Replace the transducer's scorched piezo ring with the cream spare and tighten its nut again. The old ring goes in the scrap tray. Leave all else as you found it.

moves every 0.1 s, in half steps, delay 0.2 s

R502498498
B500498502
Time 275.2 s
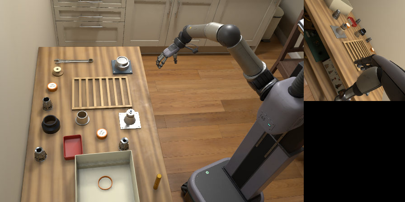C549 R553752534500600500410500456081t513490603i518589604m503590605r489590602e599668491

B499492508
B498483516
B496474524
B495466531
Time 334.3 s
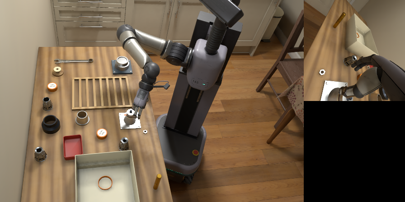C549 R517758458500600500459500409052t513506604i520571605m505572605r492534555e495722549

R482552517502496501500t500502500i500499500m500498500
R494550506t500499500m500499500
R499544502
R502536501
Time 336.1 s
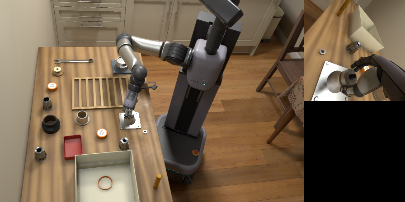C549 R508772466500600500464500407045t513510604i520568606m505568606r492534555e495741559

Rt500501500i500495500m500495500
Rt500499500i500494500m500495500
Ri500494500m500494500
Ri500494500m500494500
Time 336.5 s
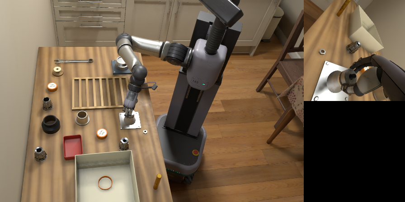C549 R508772466500600500464500407035t513513605i520561606m505561606r492534555e495741559

Ri500499500m500494500
Rt500506499i500498499m500499499
Rt500511499i500496499m500498498r500500498
Rt500512499i499495499m500497498
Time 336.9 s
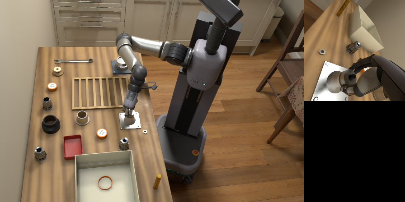C549 R508772465500600500464500407033t513512605i520558606m505556606r492534555e495741558

Rt500512499i499494499m500494498r500500498
R501490498i499493498r500500498
R503478499t501511498r500500498
R501460498t501512498r500500498
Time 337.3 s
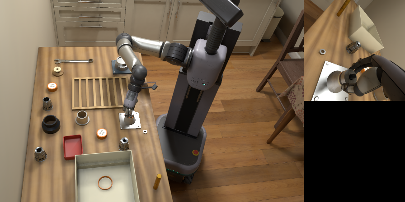C549 R508772466500600500464500407030t513514605i520557606m505557605r492534553e495741559

R500444500r500500498
R475438500498506499500t501513498m500494498r500500498
R443442501498512499500r500500498
R407462500500520500500r500500498
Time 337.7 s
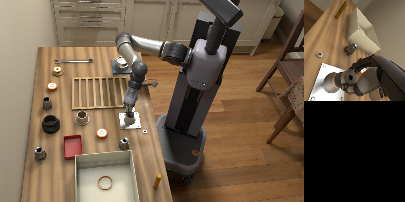C549 R508765465500600500463500407030t513514605i520557605m505557605r492534551e495739558

R385484499500526500500
R385522499500526500500
R398560499499522502500r500501499
R431592501501514503500
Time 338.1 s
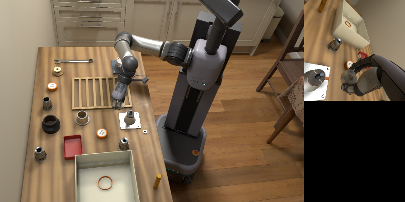C549 R492760465501600500453500412030t513514605i520557605m506557605r492534548e495738558

R463608501501508503500
R488602501
R498584499r500501499
R502560501
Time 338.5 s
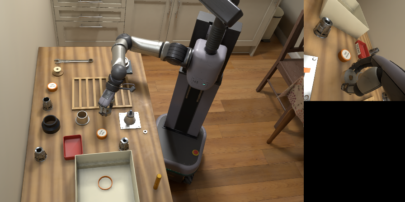C549 R480773465500600500446500416030t513514605i520557605m506557605r492535548e495743559

R502540501
R503520499
R503508499
hold
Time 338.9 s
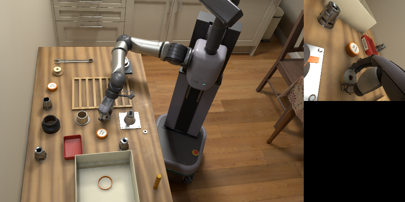C549 R480786465500600500445500416030t513514605i520557605m506557605r492536547e496745560

hold
Rt501508499i499496499m500496499
R502494501t500501500i500499500m500499500
R502486501t500499500i500501500m500501500
R503476499t500498500i500502500m500503500
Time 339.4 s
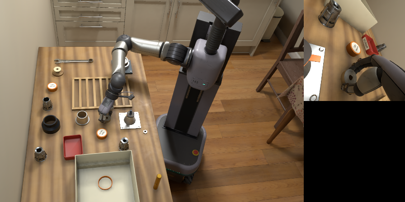C549 R480786465500600500445500416030t513514605i520557605m506557605r492536547e496745560

R503454499t500497500i500504500m500504500
R503432499t500495500i500509500m500508500r500499501
R505404498i500510500m500509500r500499504
R514390499500498500500t500499500r500498506
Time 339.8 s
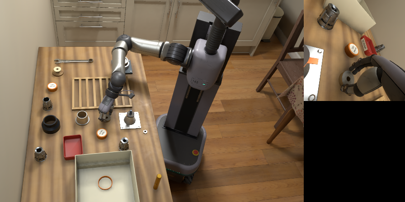C549 R480783465500600500445500416036t513511605i520559605m506560606r492536547e496745560

R543392501500492500500r500498505
R574408502500484500500r500499504
R604442502500478500500t500501500r500500503
R618474500500476500500
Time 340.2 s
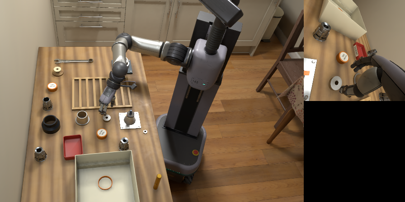C549 R482766465500600500447499416048t513508605i520569605m506569606r492534552e495741558

R614510500501476498500
R596532500501480498500
R562548499
R532552499500494500500
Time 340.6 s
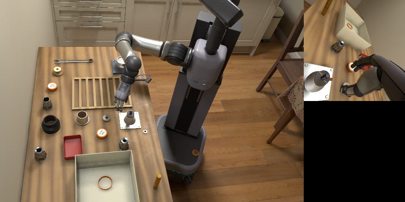C549 R500759465499600500458499409047t513509605i520569605m506569606r492534555e495738557

R512552499
R504548500
R502542501
R502534501
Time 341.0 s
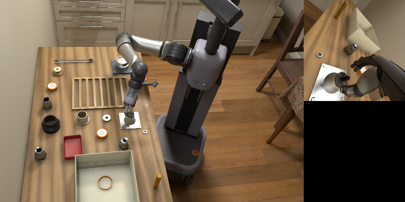C549 R508768465500600500463500407047t513509605i520569605m506569606r492534555e495740558

R503522499
hold
hold
hold
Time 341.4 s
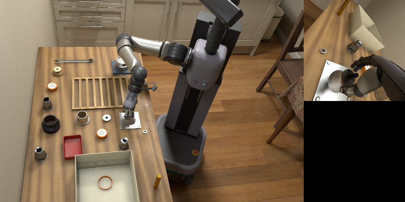C549 R508774466500600500463500407047t513509605i520569605m506569606r492534555e495742559

hold
Rt500504500i500495500m500494500
hold
Rt500505500i500495500m500494500
Rt500505500i500495500m500494500
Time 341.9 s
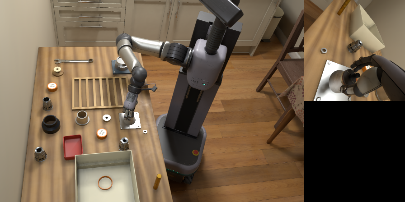C549 R508775466500600500463500407043t513511605i520567605m506566606r492534555e495742559

Ri500495500m500494500
Rt500500499i500495500m500494500
Ri500495500m500499500
Ri500494500
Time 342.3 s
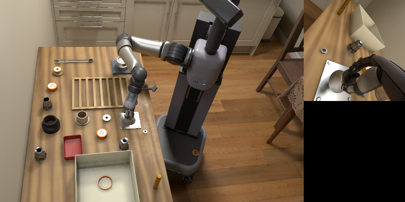C549 R508775466500600500463500407033t513515605i520560605m506560606r492534555e495742559

Rt500501500i500496500
Rt500506500i499498499m499495499
Rt500507500r500500498
Ri499497499
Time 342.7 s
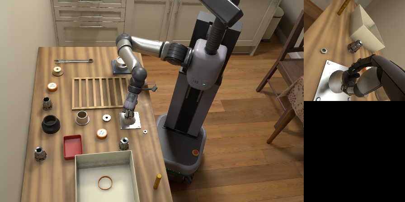C549 R508775465500600500463500407032t513513604i521557606m506559606r492534555e495742559

R500494500r500500497
R500482500
R500468500r500501498
R502454501
